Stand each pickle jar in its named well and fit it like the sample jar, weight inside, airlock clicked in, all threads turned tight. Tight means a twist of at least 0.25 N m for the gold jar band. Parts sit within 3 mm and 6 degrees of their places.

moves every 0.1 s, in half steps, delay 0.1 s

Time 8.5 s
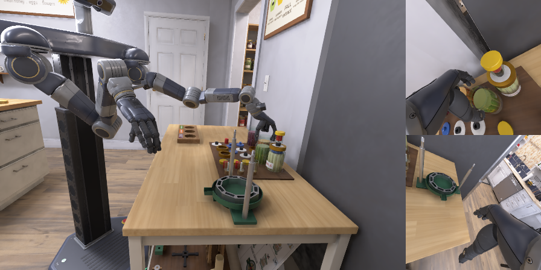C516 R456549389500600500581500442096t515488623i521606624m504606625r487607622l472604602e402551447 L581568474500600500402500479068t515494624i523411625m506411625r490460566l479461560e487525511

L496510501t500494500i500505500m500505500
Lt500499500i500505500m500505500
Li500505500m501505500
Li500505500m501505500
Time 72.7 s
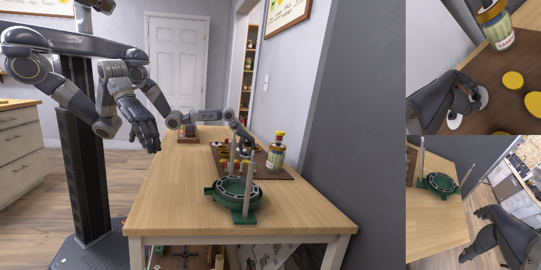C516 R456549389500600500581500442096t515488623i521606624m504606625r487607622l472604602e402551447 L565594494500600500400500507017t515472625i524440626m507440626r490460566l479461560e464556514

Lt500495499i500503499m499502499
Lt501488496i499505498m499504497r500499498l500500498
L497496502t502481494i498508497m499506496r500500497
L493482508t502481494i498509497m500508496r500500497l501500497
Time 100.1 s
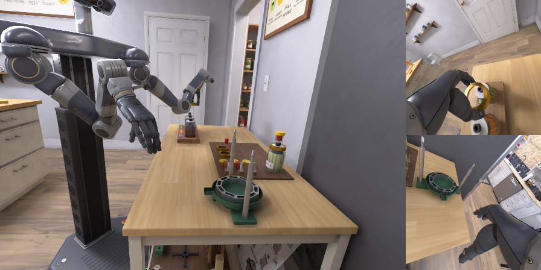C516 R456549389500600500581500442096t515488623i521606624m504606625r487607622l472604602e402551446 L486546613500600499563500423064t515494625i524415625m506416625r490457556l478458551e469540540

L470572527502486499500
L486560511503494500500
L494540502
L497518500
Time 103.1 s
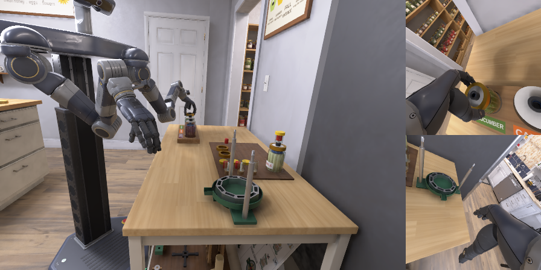C516 R456549389500600500581500442096t515488623i521606624m504606625r487607622l472604602e402551446 L481565619500600501412500453064t515494625i524415625m506416625r490457556l478458551e447552547

L496506498497604500500
L496506498499602498500
L496506498500600500500
L496506498500596500500
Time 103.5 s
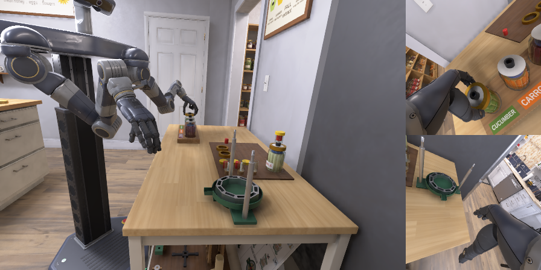C516 R456549389500600500581500442096t515488623i521606624m504606625r487607622l472604602e402551446 L482565619500600501404500528064t515494625i524415625m506416625r490457556l478458551e444538563

L497504500498580501500
L497504500498564501500
L496504498500550500500
L494504499502528499500
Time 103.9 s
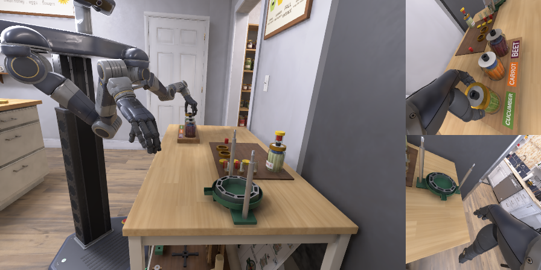C516 R456549389500600500581500442096t515488623i521606624m504606625r487607622l472604602e402551446 L482566619500600500434500575064t516494625i524415625m506416625r490457556l478458551e443519572

L494504499500510500500
hold
hold
L494502499t500472497i499515499m500514498
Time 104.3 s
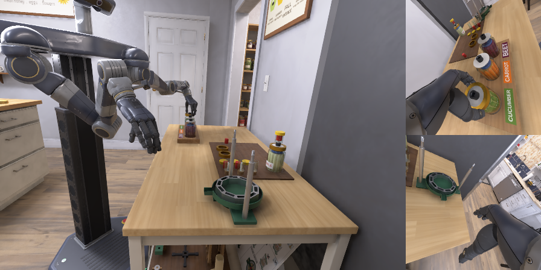C516 R456549389500600500581500442096t515488623i521606624m504606625r487607622l472604602e402551446 L482566619500600500441500581064t516494625i524415625m506416625r490457556l478458551e443516573

L494500499t500493500i500504500m500503500
L494498499t500501500i500499500m500499500
L494498499500496500500t500502500i500498500m500498500
L497498500500476500500t500503500i500497500m500497500
L497496500500456500500t500505500i500496500m500496500r500501501l500500501
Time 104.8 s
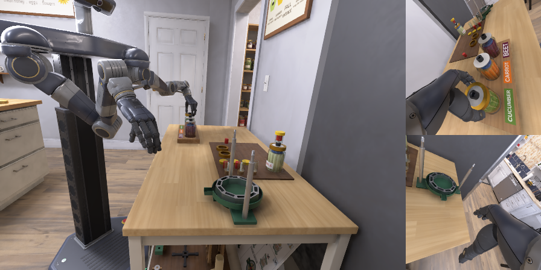C516 R456549389500600500581500442096t515488623i521606624m504606625r487607622l472604602e402551446 L482565619500600500434500575070t516497625i524412625m506412625r490457556l478458551e443521571

L496498498500440500500t500507500i500490500m500491500r500502504l500501504
L498498497500426500500t500505500i500493500m501493500l501503504
L498498497500414500500t500501500i500497500r500502506l500501504
L496498498501406502500r500500504l500500502
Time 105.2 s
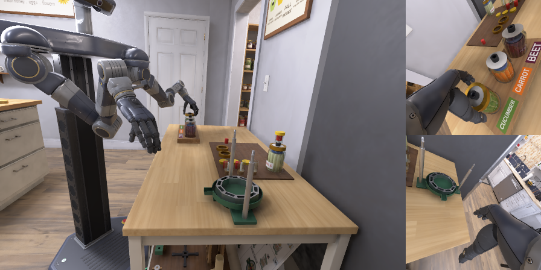C516 R456549389500600500581500442096t515488623i521606624m504606625r487607622l472604602e402551446 L481565619500600500404500529084t515503624i524404625m506404625r490459560l478460555e444540561

L497496500501402502500r500500504l500500502
L497496500500400500500r500500502
L497496500500398500500r500500502l501500502
L497498500500398500500r500500502
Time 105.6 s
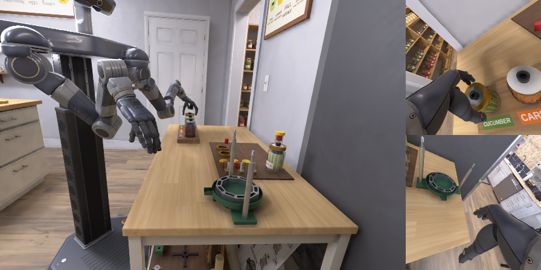C516 R456549389500600500581500442096t515488623i521606624m504606625r487607622l472604602e402551446 L481565619500600500411499454083t515502625i524404625m507404625r490459564l478460557e446553546

L499498498502398499500l500500502
L499496498500398500500r500501501
L499496498500398500500
L498498501501400502500l501500501
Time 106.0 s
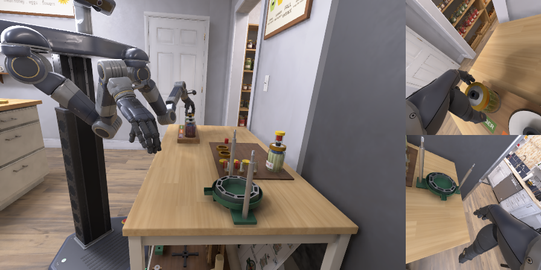C516 R456549389500600500581500442096t515488623i521606624m504606625r487607622l472604602e402551446 L481565619501600500470500405083t515502625i524404625m507404625r490460566l478460559e451558535

L498498501500400503500
L500496500498398501500l501501501
L500496500501400502500
L500496500501412502500e541456525
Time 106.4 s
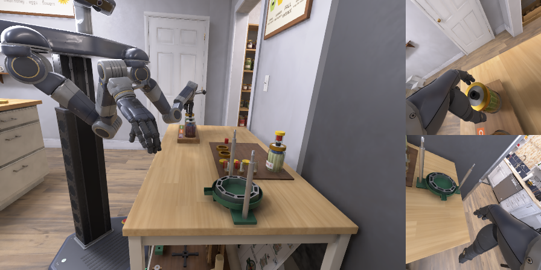C516 R456549389500600500581500442096t515488623i521606624m504606625r487607622l472604602e402551446 L481565619501600500545500411083t515502625i524404625m507404625r490460566l479461560e460552534

L499496498498430501500
L496496498498462501500
hold
L497498500500498500500
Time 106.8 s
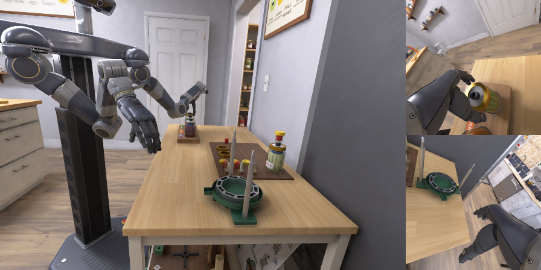C516 R456549389500600500581500442096t515488623i521606624m504606625r487607622l472604602e402551446 L481564619500600500571500430083t515502625i524404625m507404625r490460566l479461560e464547538

L498498501500500500500
hold
Lt500496500i500505500m500505500
L498500501t500489500i500512500m500512500
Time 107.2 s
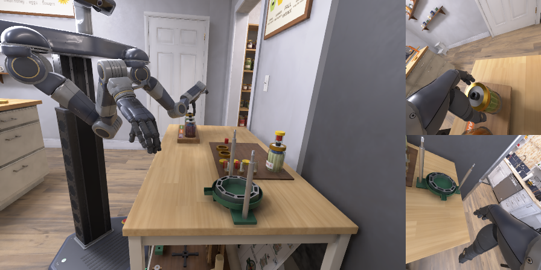C516 R456549389500600500581500442096t515488623i521606624m504606625r487607622l472604602e402551446 L481564619500600500571500430081t516501625i524405625m507405625r490460566l479461560e464546538

L500502503t499489500i500512500m500512500
Lt499489500i500511500m500511500
Lt500493500i499503500m500503499l500500499
Lt502476498i499509500m500510498r500499498l500500498
L499502498500508500500t503460493i498517498m499518496r500500497l501500497
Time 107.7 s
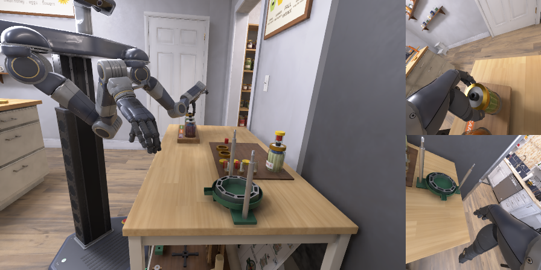C516 R456549389500600500581500442096t515488623i521606624m504606625r487607622l472604602e402551446 L481565619500600500571500430066t515495625i524414625m506413625r490460566l479461559e464546538

L499504498500534500500t503458492i498520498m499520496r500500497
L499508498499562498500t503457490i498523497m500523495r500500497l501499497
L497508500499584498500r500500497
L497508500500598500500r500500497l500500498
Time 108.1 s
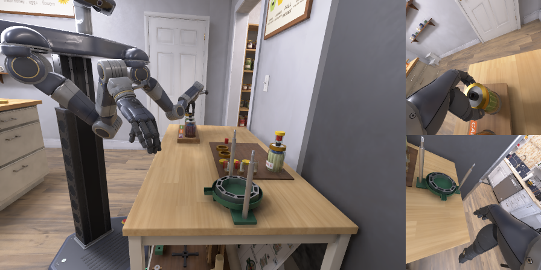C516 R456549389500600500581500442096t515488623i521606624m504606625r487607622l472604602e402551446 L482565619500600500544500410063t515492625i523414625m506414625r490460562l479461556e459553535

L497508500500602500500r500500497l500500498
L499508498498604501500
L496508498500604500500r500499497l500499498
L496508498499604498500t503458491i499521498m500522496l500499498
